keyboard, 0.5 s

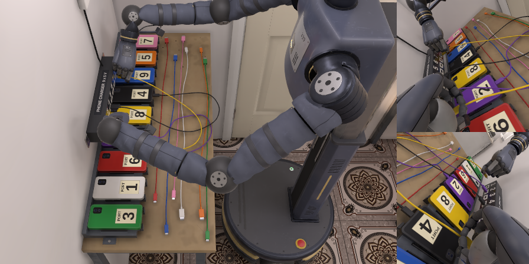R -259 1032 969, -27 96 0, 1 0 -100, 0, tips 18 41 107, 19 53 109, 7 46 62, -10 44 56, -22 42 50. L -234 1017 699, -8 100 4, 7 4 -100, 0, tips 18 -40 107, 19 -53 108, 6 -45 63, -10 -43 56, -22 -42 51. Base. Camera 1144, 0 82 58, 100 0 0

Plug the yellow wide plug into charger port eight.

R> a2 thumb 2 9 -8 index 2 -8 -8
